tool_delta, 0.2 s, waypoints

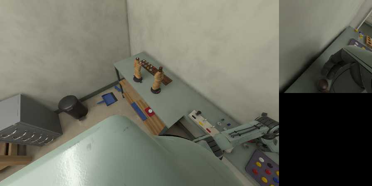R 784 706 97, 12 99 12, 72 0 -69, 42, tips 20 26 149, 30 87 150, 8 87 150, -13 48 79. Base. Head 55 55. Camera 738, 0 82 57, 100 0 0

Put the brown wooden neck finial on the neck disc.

R499500506500500500501t500500500i500500500m500500500r500500500 B500500500
